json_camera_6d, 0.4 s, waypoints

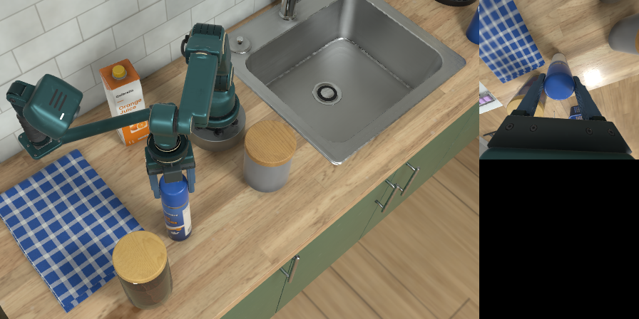R -128 58 1064, -4 52 85, 98 -16 14, 55. Camera 1133, 3 -53 -85
{"arm": {"position": [-0.128, 0.058, 1.064], "rotation": [-0.214, -0.837, 0.504, 0.976, -0.162, 0.144], "gripper": 0.055}}

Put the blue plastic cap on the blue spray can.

{"arm": {"position": [-0.129, 0.066, 1.077], "rotation": [-0.214, -0.836, 0.505, 0.976, -0.162, 0.145], "gripper": 0.049}}
